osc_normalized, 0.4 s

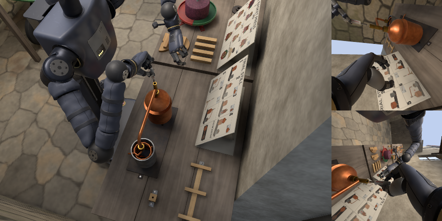R 374 -60 412, 54 29 -79, -47 88 0, 1, tips 15 37 124, 15 61 125, 7 45 62, -11 42 56, -22 42 51. L 443 147 285, 59 2 -81, -3 100 0, 45, tips 15 -17 125, 24 -77 125, 6 -76 126, -10 -41 66, -21 -39 59. Base. Camera 680 -607 1217, -21 43 -88, 94 34 -6

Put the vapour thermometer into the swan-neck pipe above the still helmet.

[0.012, 0.001, -0.043, 0.000, 0.000, 0.000, 1.00, 0.000, 0.000, 0.000, 0.000, 0.000, 0.000, 0.000, 0.000, 0.000, 0.000, 0.000, 0.000, 0.000, 0.000, 0.000, 0.000, 0.000, 0.000, 0.000, 0.000, 0.000, 0.07, 0.000, 0.000, 0.000, 0.000, 0.000, 0.000, 0.000, 0.000, 0.000, 0.000, 0.000, 0.000, 0.000, 0.000, 0.000, 0.000, 0.000, 0.000]
